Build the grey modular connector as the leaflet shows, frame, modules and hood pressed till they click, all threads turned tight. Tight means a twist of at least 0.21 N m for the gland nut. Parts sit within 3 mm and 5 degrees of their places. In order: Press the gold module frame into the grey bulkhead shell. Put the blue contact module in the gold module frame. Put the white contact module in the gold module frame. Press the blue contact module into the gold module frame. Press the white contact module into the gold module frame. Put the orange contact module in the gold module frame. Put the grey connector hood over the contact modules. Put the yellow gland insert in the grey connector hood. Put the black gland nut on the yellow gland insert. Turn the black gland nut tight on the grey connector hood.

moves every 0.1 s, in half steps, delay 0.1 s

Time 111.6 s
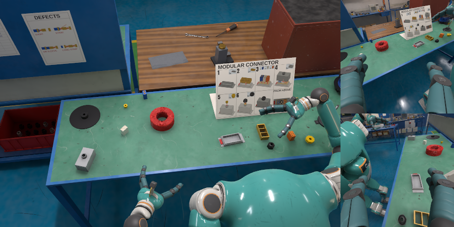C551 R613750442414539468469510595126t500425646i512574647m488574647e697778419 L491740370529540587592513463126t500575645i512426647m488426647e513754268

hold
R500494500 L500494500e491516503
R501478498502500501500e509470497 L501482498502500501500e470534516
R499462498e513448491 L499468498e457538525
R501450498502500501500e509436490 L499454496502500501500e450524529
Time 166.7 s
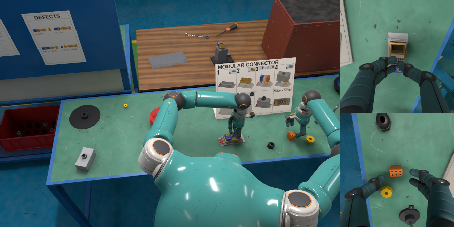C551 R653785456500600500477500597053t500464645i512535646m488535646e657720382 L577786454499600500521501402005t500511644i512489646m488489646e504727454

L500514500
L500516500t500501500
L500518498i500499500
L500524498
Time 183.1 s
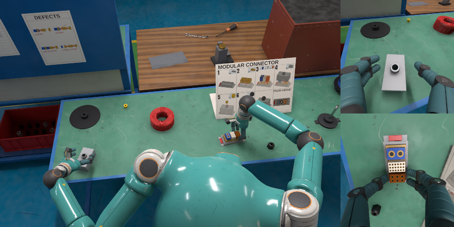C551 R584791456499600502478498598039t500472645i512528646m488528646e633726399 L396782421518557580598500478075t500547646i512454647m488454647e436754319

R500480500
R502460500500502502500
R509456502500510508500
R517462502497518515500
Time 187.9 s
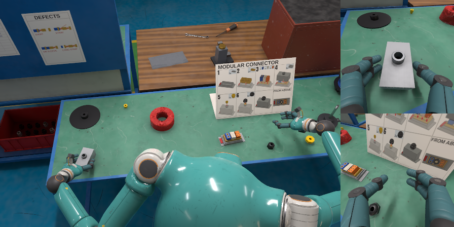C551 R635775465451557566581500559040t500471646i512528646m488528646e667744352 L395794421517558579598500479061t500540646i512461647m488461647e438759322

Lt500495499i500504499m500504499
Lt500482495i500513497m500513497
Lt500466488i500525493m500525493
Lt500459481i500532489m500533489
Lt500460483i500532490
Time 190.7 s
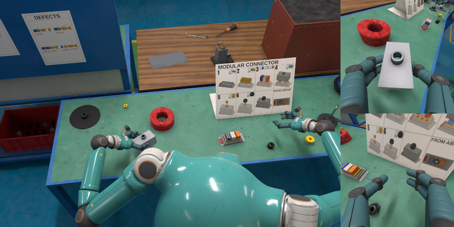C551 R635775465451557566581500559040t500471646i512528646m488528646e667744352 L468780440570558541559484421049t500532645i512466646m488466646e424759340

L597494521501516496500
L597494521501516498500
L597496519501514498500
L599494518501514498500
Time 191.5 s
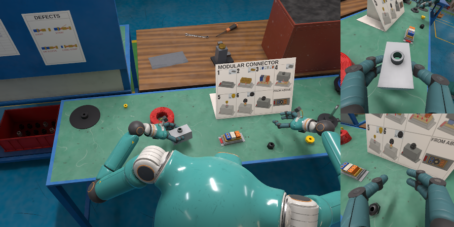C551 R635775465451557566581500559040t500471646i512528646m488528646e667744352 L512778448579555526541484410049t500532645i512466646m488466646e427770371

L600492516504510501500e548530581
L600492514504508501500e555528580
L599492512505508503500e561526576
L599492512507508503500e569522574
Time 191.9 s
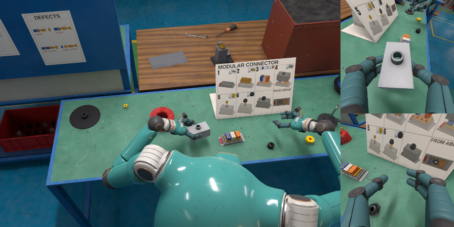C551 R635775465451557566581500559040t500471646i512528646m488528646e667744352 L534777451580555523535487407049t500532645i512466646m488466646e438777388

L599490512507506503500e574518569
L599494510507506503500e579516564
L599494510507506503500e582512559
L598496508507506504500e582506553
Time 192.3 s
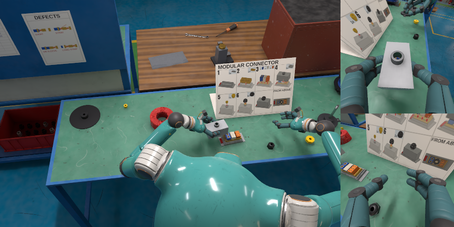C551 R635775465451557566581500559040t500471646i512528646m488528646e667744352 L556775454580556521530493405049t500532645i512466646m488466646e454781404

L590500506507506504500e575502542
L577506503507508504500e563500533
L554516502505508503500
L535518500502508501500
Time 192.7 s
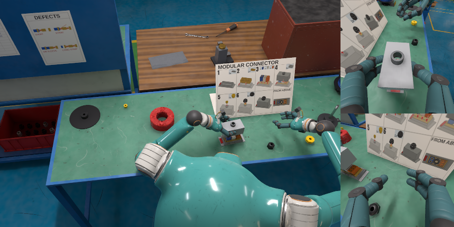C551 R635775465451557566581500559040t500471646i512528646m488528646e667744352 L573776455579557520526499403049t500533645i512466646m488466646e470782414

L516516500500506500500
L504508499t500465486
L500502500
hold
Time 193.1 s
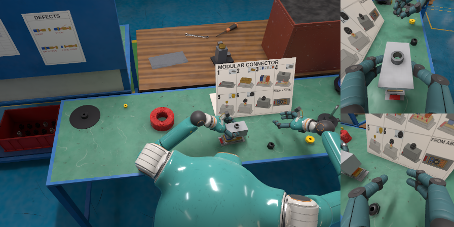C551 R635775465451557566581500559040t500471646i512528646m488528646e667744352 L578779455580558517521500402049t500533645i512466646m488466646e473782415

L500500500
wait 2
L491510498502500500500
L483518498502498500500
L487524497502498500500
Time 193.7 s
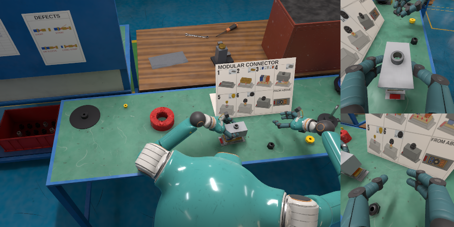C551 R635775465451557566581500559040t500471646i512528646m488528646e667744352 L577781454580558518522500402049t500533645i512466646m488466646e472782414

L496524499
L500524500
L500520500
L500516500
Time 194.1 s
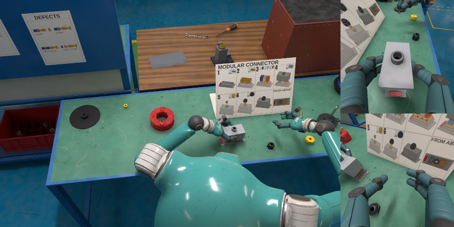C551 R635775465451557566581500559040t500471646i512528646m488528646e667744352 L576786454580557519522501403049t500533645i512466646m488466646e469783411

L500514500
L500514500
L498512500
L498506500
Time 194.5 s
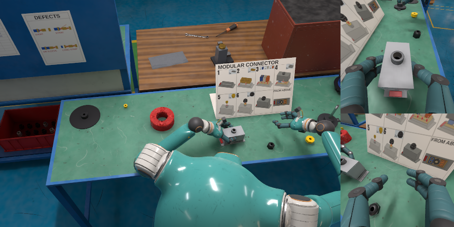C551 R635775465451557566581500559040t500471646i512528646m488528646e667744352 L576789454580557519522501403049t500533645i512466646m488466646e469784409

hold
L500500502
hold
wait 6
L498510500
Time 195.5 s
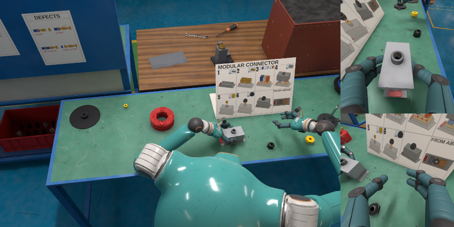C551 R635775465451557566581500559040t500471646i512528646m488528646e667744352 L576790454580557519522501403049t500533645i512466646m488466646e468784409

L498522500e501506485
L498532500
L498542500
L498548500t500464485i500530491m500530491
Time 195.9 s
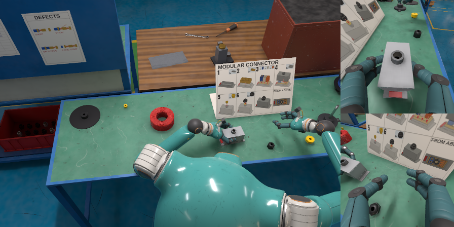C551 R634775464451557566581500559040t500471646i512528646m488528646e667744352 L576791454581555519522502403049t500533645i512467646m488467646e468784407

L498550500
L498552500t500462485i500531491m500531491
L498548500t500461484i500532490m500532490
L498522500
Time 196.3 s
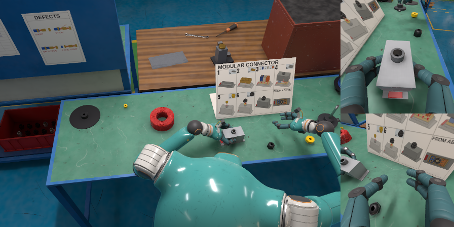C551 R634776464451557566581501559040t500471646i512528646m488528646e667745352 L576792454582554520522502403049t500533644i512466646m488467646e468785406

L498504500
L498492500
L498482500
L498480500
